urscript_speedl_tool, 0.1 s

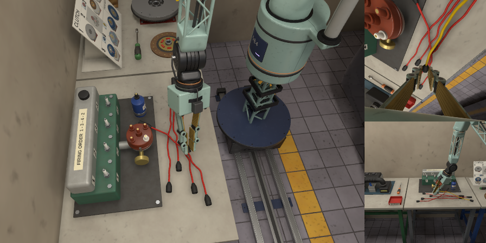R 24 898 477, 1 91 -42, 86 21 47, 20. Base. Camera 991, 0 84 54, 100 0 0

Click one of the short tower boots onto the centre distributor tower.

speedl(in_tool([0.074, -0.092, -0.070, -0.02, 0.95, -0.71]), a=5)
rq_move(255)
set_base([0.000, 0.000, 0.00])
